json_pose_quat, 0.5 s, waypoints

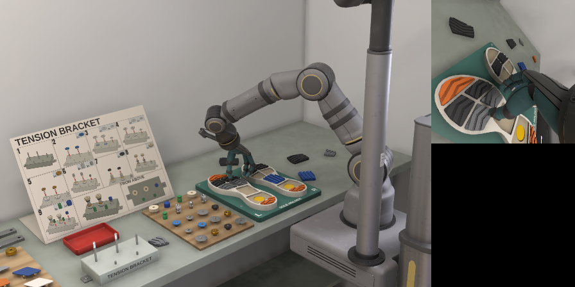R 454 125 62, 0 13 -99, -7 -99 -13, 46, tips 12 10 105, 18 68 105, 3 68 105. Base. Camera -843 1229 844, 73 -57 -37, -63 -78 -4
{"arm": {"position": [0.454, 0.125, 0.062], "rotation": [0.066, -0.997, 0.034, 0.001], "gripper": 0.046, "thumb": [0.012, 0.010, 0.105], "index": [0.018, 0.068, 0.105], "middle": [0.003, 0.068, 0.105]}, "base": [0.000, 0.000, 0.000]}

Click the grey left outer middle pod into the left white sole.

{"arm": {"position": [0.457, 0.149, 0.043], "rotation": [0.071, -0.997, 0.034, -0.002], "thumb": [0.012, 0.009, 0.105]}}
